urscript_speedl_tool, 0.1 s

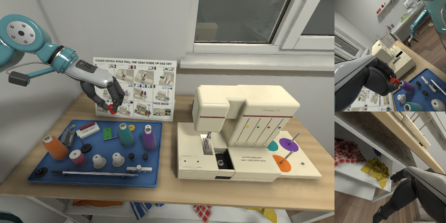R 432 658 21, 0 100 0, 38 0 93, 96, tips 15 -12 123, 21 106 124, 4 106 125. L -163 263 318, 12 99 4, -99 12 -1, 10, tips 16 -32 124, 24 -58 125, 6 -58 126. Base. Head 22 42. Camera 1336, 0 67 75, 100 0 0

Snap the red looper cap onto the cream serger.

speedl(in_tool([0.000, 0.000, 0.000, 0.00, 0.00, 0.00]), a=5) # right
rq_move(0) # right
set_thumb([0.000, 0.000, 0.000]) # right
set_index([0.000, 0.000, 0.000]) # right
set_middle([0.000, 0.000, 0.000]) # right
speedl(in_tool([0.065, -0.205, -0.100, -0.09, -0.12, -0.15]), a=5) # left
rq_move(255) # left
set_thumb([0.000, -0.009, -0.010]) # left
set_index([-0.001, 0.009, -0.009]) # left
set_middle([0.003, 0.009, -0.009]) # left
set_base([0.000, 0.000, 0.00])
set_head([0.00, 0.00])
